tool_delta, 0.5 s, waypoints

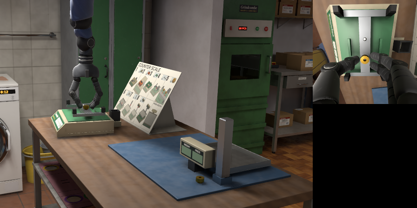R -291 374 1694, 0 100 0, 96 0 27, 29, tips 0 -26 177, 15 25 178, -15 25 178. Base. Camera 493, 1 21 98, 100 -3 0

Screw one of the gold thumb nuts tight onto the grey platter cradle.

R502497502500500520487t500508500i500495500m500493500 B500500500
